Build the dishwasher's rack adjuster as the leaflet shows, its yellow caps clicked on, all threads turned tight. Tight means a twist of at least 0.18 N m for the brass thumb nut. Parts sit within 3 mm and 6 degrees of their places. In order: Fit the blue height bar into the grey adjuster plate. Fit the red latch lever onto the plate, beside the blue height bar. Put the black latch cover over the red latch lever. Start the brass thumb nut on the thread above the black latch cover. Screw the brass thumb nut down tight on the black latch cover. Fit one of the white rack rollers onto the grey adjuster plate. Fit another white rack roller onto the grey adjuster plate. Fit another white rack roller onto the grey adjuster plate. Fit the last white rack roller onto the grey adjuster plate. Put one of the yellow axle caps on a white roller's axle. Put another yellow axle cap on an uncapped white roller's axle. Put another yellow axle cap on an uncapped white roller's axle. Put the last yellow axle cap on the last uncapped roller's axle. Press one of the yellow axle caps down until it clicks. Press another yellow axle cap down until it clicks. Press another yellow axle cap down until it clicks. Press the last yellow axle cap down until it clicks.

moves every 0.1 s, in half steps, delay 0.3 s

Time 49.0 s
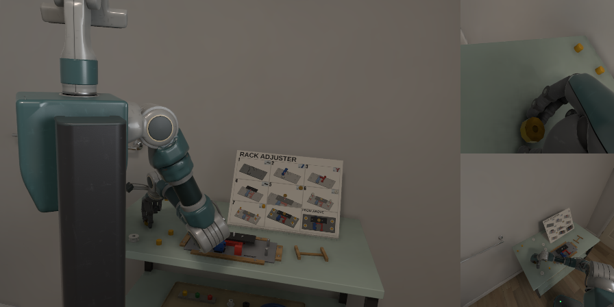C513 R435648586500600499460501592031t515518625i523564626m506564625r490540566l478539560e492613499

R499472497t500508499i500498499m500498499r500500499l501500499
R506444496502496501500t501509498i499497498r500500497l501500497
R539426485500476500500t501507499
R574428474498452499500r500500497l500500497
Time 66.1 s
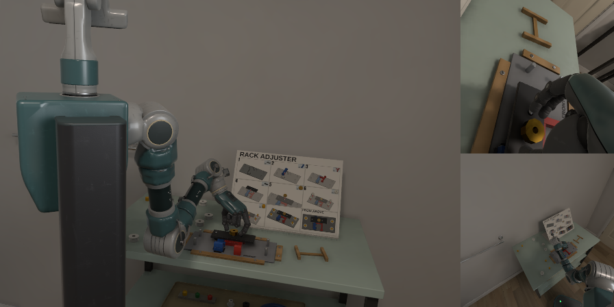C513 R514639560500600500593500464042t515519624i524575625m507576625r490540565l479540557e465622494

R502502501502390501500e598474396
R500502500501392503500
R500502500501392503500
R499500502502390501500
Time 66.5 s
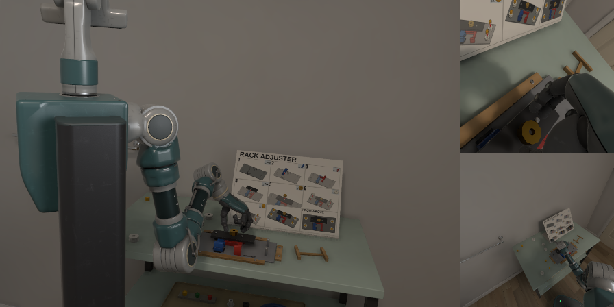C513 R515638559500600499596500527042t515519624i524575625m507576625r490540566l478540559e476622477

R500500500502390501500
R500500500502392501500
R500500500499392502500e611406495
R500498500499392502500
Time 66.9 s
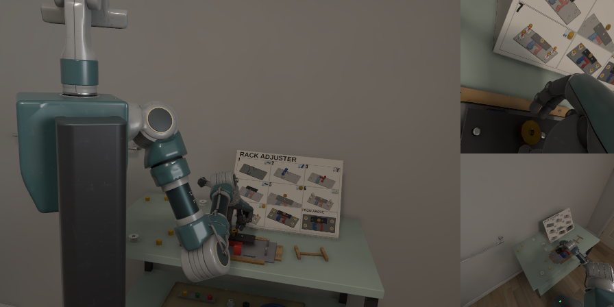C513 R515639560500600499549501587042t515519624i524575625m507576625r490540566l478540559e496612460

R499498502499392502500e576430544
R499500502501392503500
R497498503501390503500
R496498501500390500500
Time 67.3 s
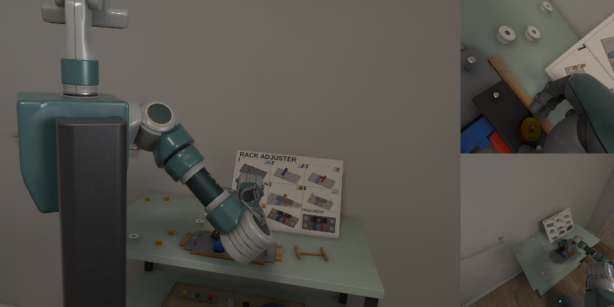C513 R514638560501600499473501596042t515519624i524575625m507576625r490540566l478540559e519593457

R496498501500390500500
R496498499500390500500
R499496497500390500500e517452607
R499496497498392499500
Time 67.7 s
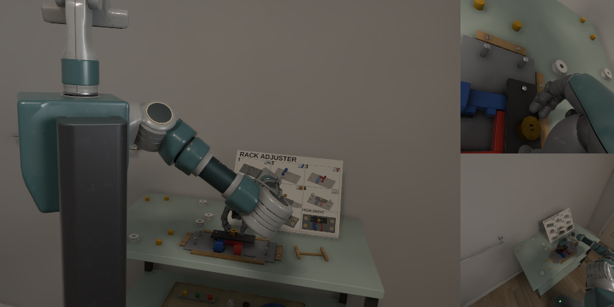C513 R514638561500600500413500550042t515519624i524575625m507576625r490540566l478540559e529584471

R499496497498392499500e505446601
R499498496498390499500
R501496496500390500500
R501496496500392500500e492442575
